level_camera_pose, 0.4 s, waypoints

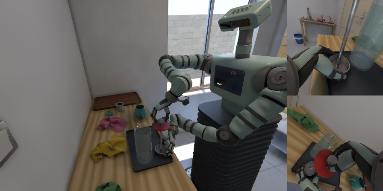R 64 371 544, 0 100 0, -100 0 -1, 38, tips 12 14 105, 18 65 106, 3 64 105. L 67 567 547, -77 58 -28, -34 0 94, 63, tips 12 -3 105, 17 -78 105, 3 -79 105. Base. Camera 592, -2 39 92, 100 6 0
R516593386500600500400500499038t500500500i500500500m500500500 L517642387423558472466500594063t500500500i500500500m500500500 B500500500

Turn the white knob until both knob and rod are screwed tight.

R517593387500600500442500418038i500499500m500499500 L517642387423558472466501594049t501475498i499513500m500510499
